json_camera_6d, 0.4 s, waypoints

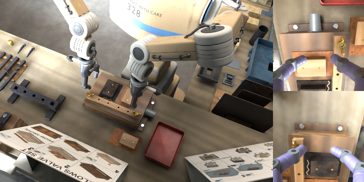R -187 -42 994, -3 48 87, 39 -80 46, 43, tips 0 -30 146, 0 29 147. L 5 35 958, -3 48 87, -39 80 -46, 42, tips 0 29 146, 0 -29 147. Base. Camera 984, 4 -49 -87
{"right": {"position": [-0.187, -0.042, 0.994], "rotation": [-0.920, -0.356, 0.160, 0.389, -0.800, 0.457], "gripper": 0.043, "thumb": [0.000, -0.030, 0.146], "index": [0.000, 0.029, 0.147]}, "left": {"position": [0.005, 0.035, 0.958], "rotation": [0.920, 0.357, -0.164, -0.391, 0.799, -0.457], "gripper": 0.042, "thumb": [0.000, 0.029, 0.146], "index": [0.000, -0.029, 0.147]}, "base": [0.000, 0.000, 0.000]}

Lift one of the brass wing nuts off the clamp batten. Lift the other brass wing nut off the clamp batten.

{"right": {"position": [-0.181, 0.006, 0.971], "rotation": [-0.945, -0.301, 0.125, 0.324, -0.819, 0.473], "gripper": 0.008, "thumb": [0.000, -0.019, 0.145], "index": [0.000, 0.015, 0.144]}, "left": {"position": [-0.011, 0.077, 0.938], "rotation": [0.945, 0.302, -0.124, -0.324, 0.823, -0.466], "gripper": 0.010, "thumb": [0.000, 0.011, 0.142], "index": [0.000, -0.004, 0.140]}, "base": [0.000, 0.000, 0.000]}
